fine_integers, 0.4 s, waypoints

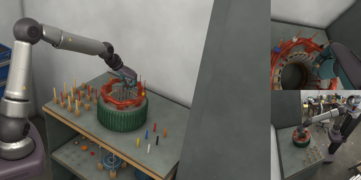R 605 138 193, -1 -3 -100, 95 -30 0, 0, tips 15 38 124, 16 57 126, 6 44 75, -10 40 66, -22 39 59. Base. Camera 18 -918 951, 43 72 -54, 88 -47 7
60526,13796,19280,25162,18527,-378,0,1507,3800,12445,1589,5671,12585,598,4387,7521,-1003,4021,6645,-2151,3901,5938,0,0,0

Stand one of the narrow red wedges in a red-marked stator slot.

55344,23035,26289,21954,22371,-241,435,1507,3298,12445,1586,6091,12586,596,4381,7502,-1005,4024,6661,-2138,3918,5883,-9,-4,-1
